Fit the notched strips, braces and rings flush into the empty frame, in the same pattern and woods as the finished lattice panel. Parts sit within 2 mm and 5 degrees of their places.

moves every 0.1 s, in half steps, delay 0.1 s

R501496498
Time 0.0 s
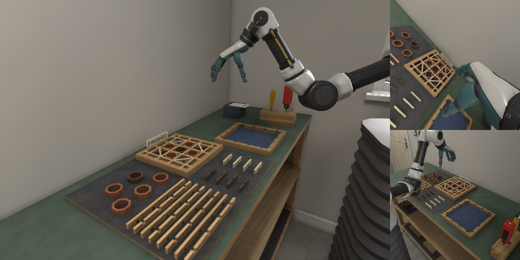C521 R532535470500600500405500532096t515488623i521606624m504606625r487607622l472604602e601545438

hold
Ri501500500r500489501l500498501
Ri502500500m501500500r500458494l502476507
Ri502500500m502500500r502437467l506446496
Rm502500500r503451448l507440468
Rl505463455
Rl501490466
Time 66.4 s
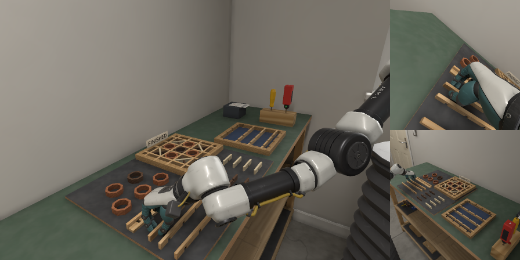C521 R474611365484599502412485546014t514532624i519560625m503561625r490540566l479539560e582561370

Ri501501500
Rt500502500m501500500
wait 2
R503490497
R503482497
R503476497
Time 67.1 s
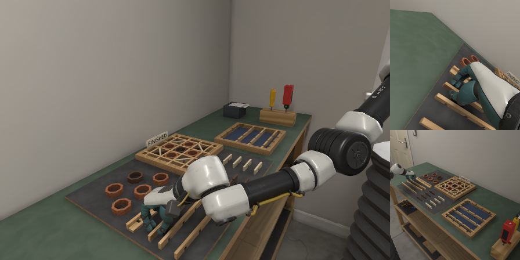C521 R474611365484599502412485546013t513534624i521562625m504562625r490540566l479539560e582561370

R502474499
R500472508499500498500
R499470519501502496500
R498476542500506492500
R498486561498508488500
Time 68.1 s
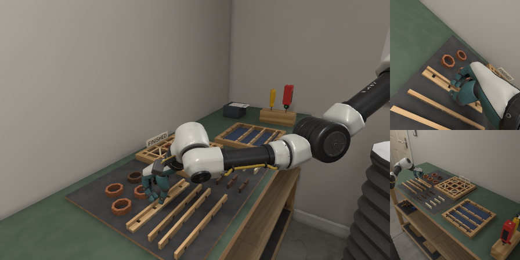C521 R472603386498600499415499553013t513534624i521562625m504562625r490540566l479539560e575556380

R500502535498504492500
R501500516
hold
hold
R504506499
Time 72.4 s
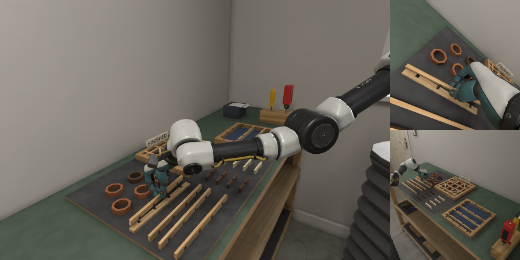C521 R472606395503600498417503556005t513536625i521555625m504558626r490540566l479539560e572554385

R512468507t502507497m500498499
R533478519499502498500t503508497m500496498
R554488532
R571496541497504497500
R579496547497506497500
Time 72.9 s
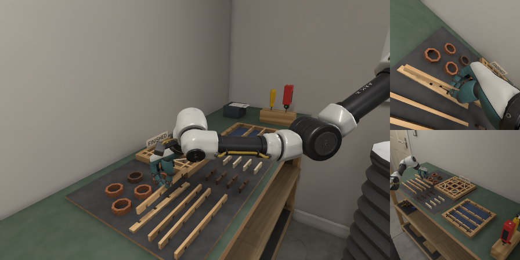C521 R478600399503600498418504557004t514538624i521556625m505558626r490540566l479539560e577561386

R577496548
R571496541499504496500
R559496535
R543496525499502498500
R525496513
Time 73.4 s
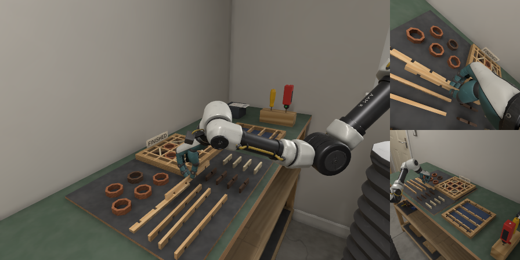C521 R496600411505600496420507560004t514538624i521556625m505558626r490540566l479539560e589575393

R509496503
hold
hold
hold
B501503501
B504513504
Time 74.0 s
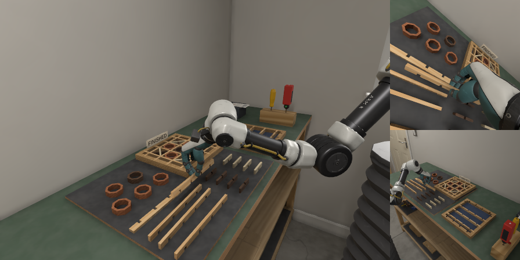C521 R499600413506600496420507560004t514538624i521556625m505558626r490540566l479539560e591577395

B507526508
B510539511
B513549514
B515556517
B515558518
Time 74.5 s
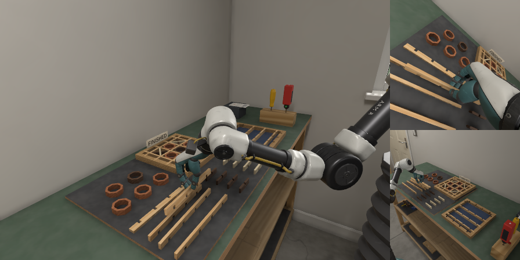C521 R495600391506600495418508557004t514538624i521556625m505558626r490540566l479539560e587577376

B514555516
B513550514
B511541512
R504498505 B508530510
B504516506
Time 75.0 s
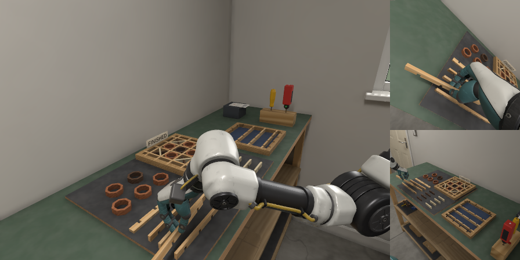C521 R489600352506600496415507552004t514538624i521556625m505558626r490540566l479539560e582577344

hold
hold
hold
hold
hold
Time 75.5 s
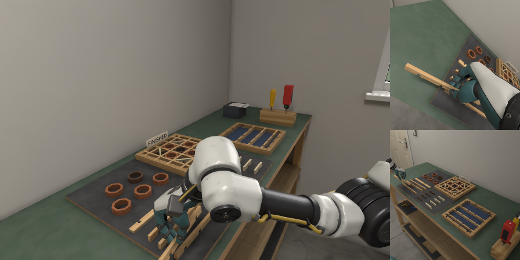C521 R488600348506600496415508552004t514538624i521556625m505558626r490540566l479539560e582577339

hold
hold
hold
hold
R516496512
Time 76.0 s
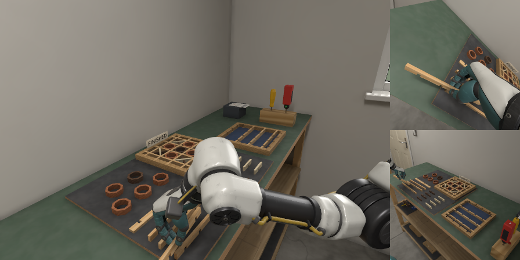C521 R488600346506600496415507552004t514538624i521556625m505558626r490540566l479539560e582577338

R532498522499502498500
R548498536499504498500
R560496547499504498500
R569496554498504499500
R570496558497504497500
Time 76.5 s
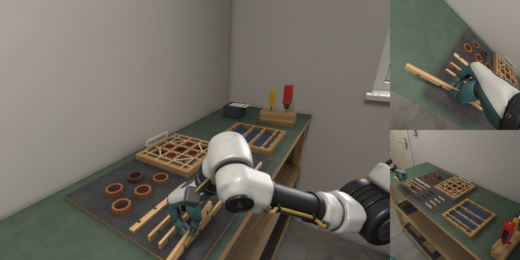C521 R497600354507600495416509553004t514538624i521556625m505558626r490540566l479539560e588582345

R564500554499504496500
R553502543499504496500
R537510526
R521516515
R510512505
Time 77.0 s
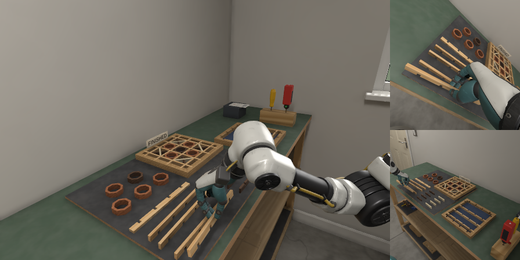C521 R511602367509599493418511556004t514538624i521556625m505558626r490540566l479539560e599587360

hold
hold
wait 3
R499498498
hold
hold
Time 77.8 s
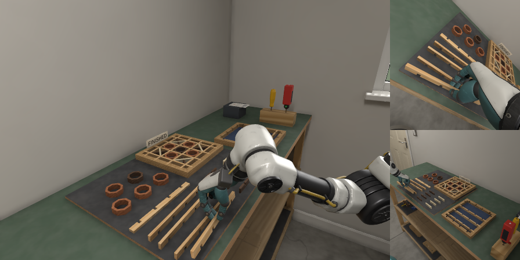C521 R512604368510599493418512556004t514538624i521556625m505558626r490540566l479539560e600587362

R501496498
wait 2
R503498497503502503500
R503500497506504506500
R505504494509506508500
R505508494509508510500
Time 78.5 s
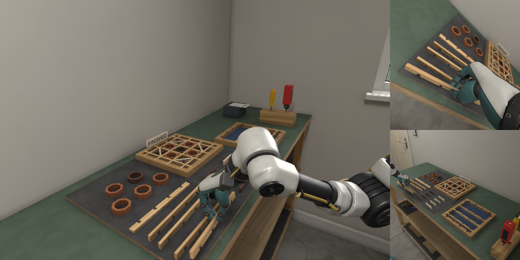C521 R512604368507600496419508558004t514538624i521556625m505558626r490540566l479539560e601588360

R505510494511508509500
R505508494512508511500
R505510494511506509500
R503514497509504508500
R501516498506502505500
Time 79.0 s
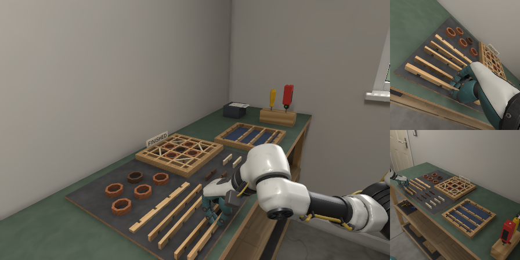C521 R513608367498600505422495563004t514538624i521556625m505558626r490540566l479539560e606590354

R504514499
R504508499
R501500498
hold
hold
hold
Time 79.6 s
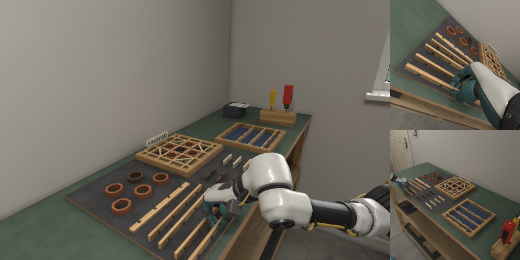C521 R513610367497600507423493563004t514538624i521556625m505558626r490540566l479539560e609591352

Rt500493500i500503500m500504500
Rt500495499
Rt500494499i499504500
Rt500498500i499503500
Rt500500501i500503500
hold
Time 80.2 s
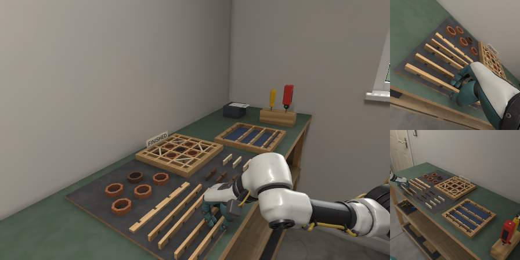C521 R513610367497600507423493563014t514532623i521560625m505562626r490540566l479539560e609591352

hold
hold
hold
R502484499498502501500
R502468499496502499500m499500499
R500452500495500497500
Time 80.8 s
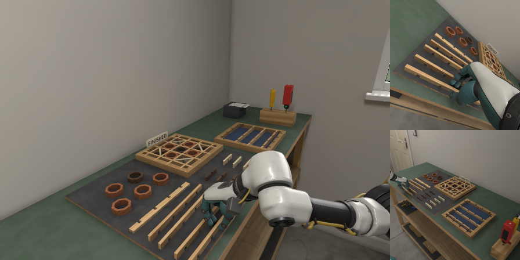C521 R513609367497600506423494564014t514533624i521562625m505562626r490540566l479539560e608591353

R500444500493498496500
R502450499493500496500
R501462498495500497500
R501478498
hold
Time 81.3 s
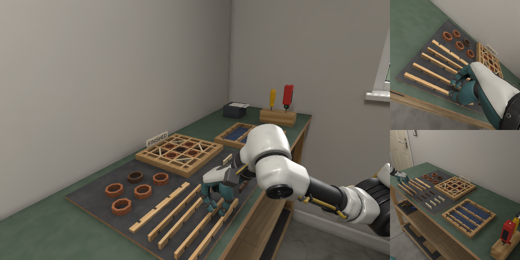C521 R512598367499600500423499564014t514533624i521562625m504562625r490540566l479539560e602589355

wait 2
Rt500499501i500502501
Rt500490502i499513503m501494496
Rt500474502i497528502m502482477
Rt501463499i495536498m502481460
Rt501466496i495529495m502492462
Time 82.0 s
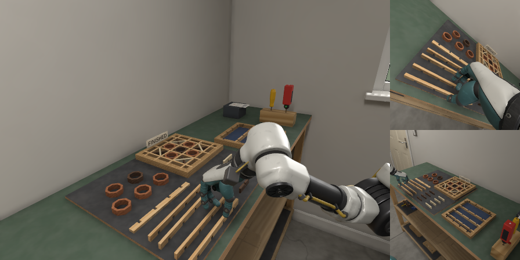C521 R513598367499600500423499564035t514515627i519583628m505547609r490540566l479539560e602588355

Rm501498477
Rt501491498
Rm500500495
hold
hold
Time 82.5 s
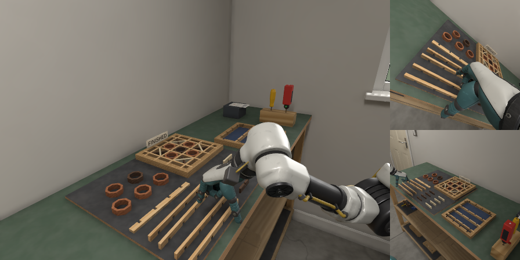C521 R513598367499600500423499564070t515487623i515602625m506543576r490540566l479539560e602588355

hold
R485498511t500512501i500489500
R468502524500498500500i500488500
R449506538500496500500t500513500i500489498
R435510547500494500500t500510495i500489486
R424510554500494500500t500512489i501488483
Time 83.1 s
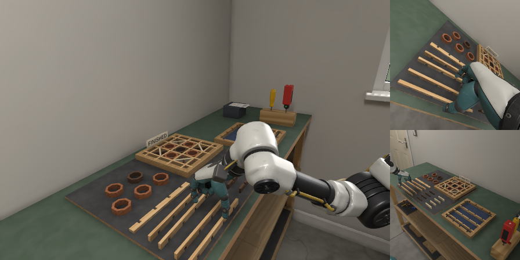C521 R506599372500600500422500563051t516500624i515589625m506543575r490540566l479539560e597586360

R421510557500494500500t500512484i501491486
R418508560500492500500t500510487i501491494
R420504560501492502500t501512493i501491499
R428502553501494502500i500495500
R442506543501496502500t501504499i501497500
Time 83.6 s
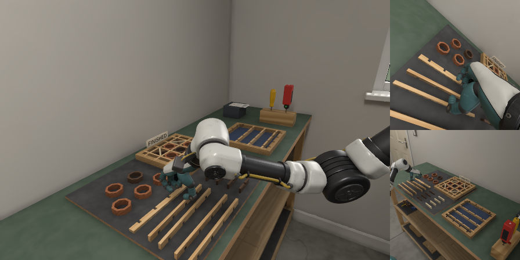C521 R485602387501600500418501558023t516519607i517571608m506543575r490540566l479539560e582575368

R462514526
R481518512501498502500i500499500
R495512504
R500502500t500501499i500497499m500500499l500500499
Rt500502500i500499500l499500500
